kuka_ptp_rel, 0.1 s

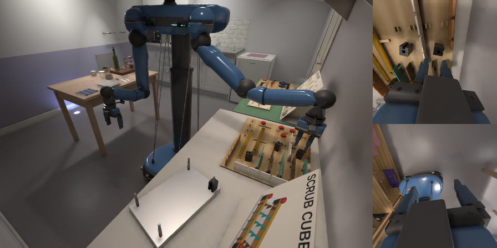R joints 4 -4 119 0 -115 -4, 395 -237 800, 0 0 -100, 0 -100 0, 94. L joints 70 53 51 0 -104 88, 297 805 914, 0 -1 -100, 38 93 0, 31. Torso joints 622. Base. Camera 1072 574 1400, -78 -34 -53, -41 91 1

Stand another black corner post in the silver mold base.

L: PTP_REL {A1 0.48, A2 0.48, A3 -2.03, A4 0.00, A5 1.55, A6 -0.48}
